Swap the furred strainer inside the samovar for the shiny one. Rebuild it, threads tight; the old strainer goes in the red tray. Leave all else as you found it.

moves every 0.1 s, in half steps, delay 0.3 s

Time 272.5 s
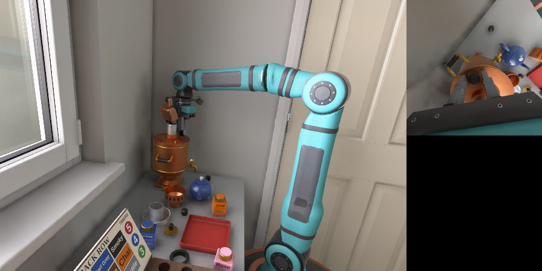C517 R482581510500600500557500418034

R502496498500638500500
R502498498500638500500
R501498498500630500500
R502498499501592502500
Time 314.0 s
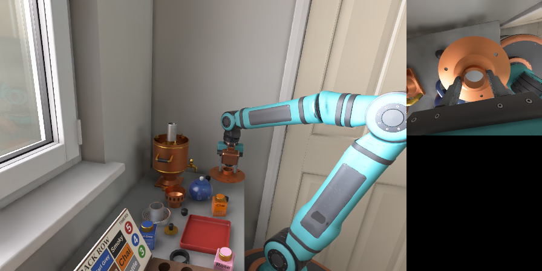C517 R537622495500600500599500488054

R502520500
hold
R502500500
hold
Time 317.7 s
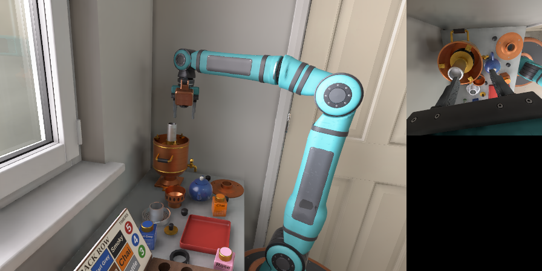C517 R479558498500600501600500503064

R496510500
hold
hold
hold
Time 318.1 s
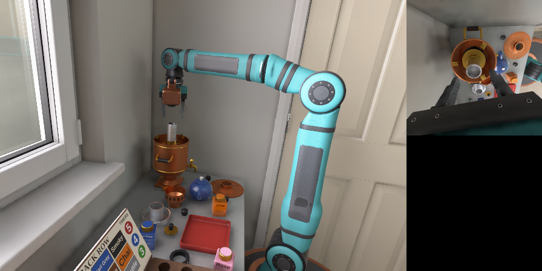C517 R472561498500600500600500504064

R502526498
R502552498
R502578498
R502588500
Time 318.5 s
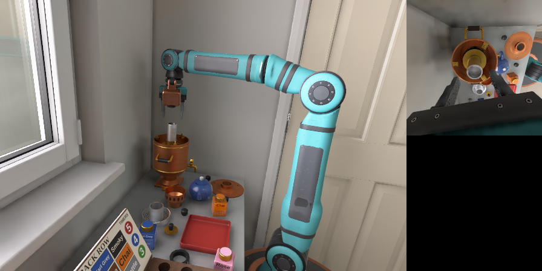C517 R472563498500600500600500504064

R502590500
R502586500
R502568498
R502548498
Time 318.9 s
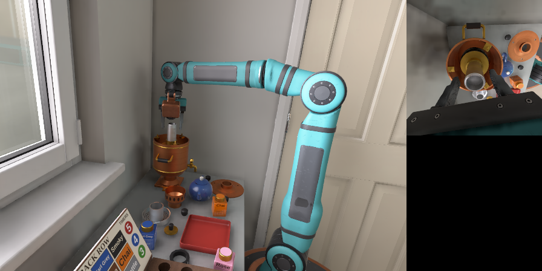C517 R472579498500600500600500504064

R502524498
hold
hold
R502498500500500500460
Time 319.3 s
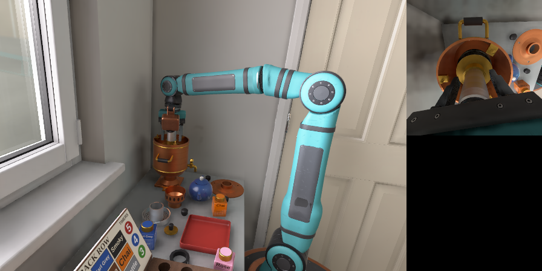C517 R472587498500600500600500504064

R502500500500500500460
R502500500500500500460
R502500498500500500490
R502500498500500500490
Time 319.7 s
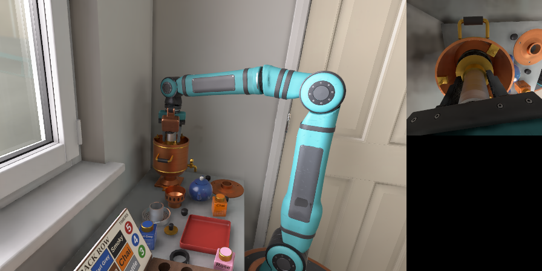C517 R472587498500600500600500504049

R502500498500500500490
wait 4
R502478500
R502454500
R502430500
R502418498
R500414498
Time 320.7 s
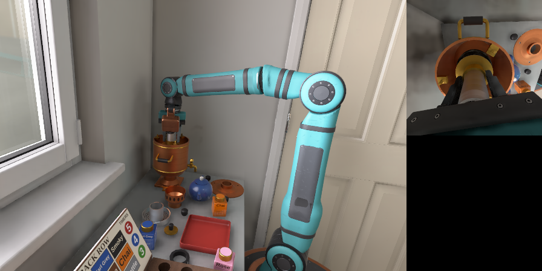C517 R472584498500600500600500504049

R500412498
R502412500
R500416496
R491428480
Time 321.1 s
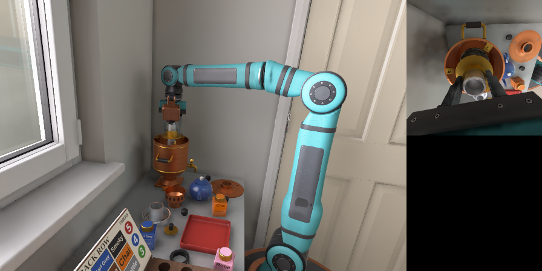C517 R472572498500600500600500504049

R478444457500498500500
R459466426
R446482402500496500500
R438498385500494500500
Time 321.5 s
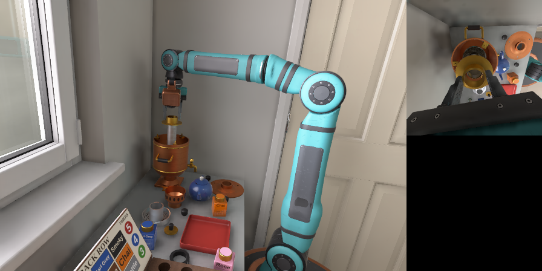C517 R471559496500600500600500504049

R436510380498492500500
R439536388498492502500
R445562400498492502500
R455590418
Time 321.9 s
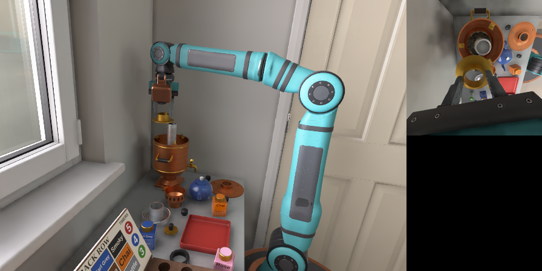C517 R461556480500600501600499507049

R464610434498492500500
R475624453500492500500
R484630466500492502500
R491632479500492502500
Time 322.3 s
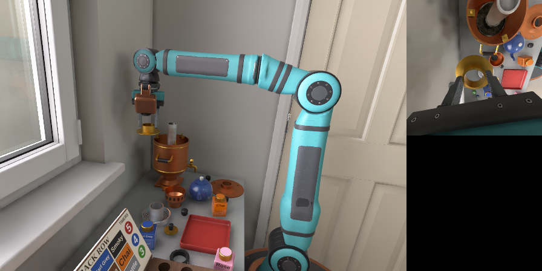C517 R452568463500600501599500511049

R496634485498492502500
R499634492498492500500
R501634496500494500500
R502634498500494500500
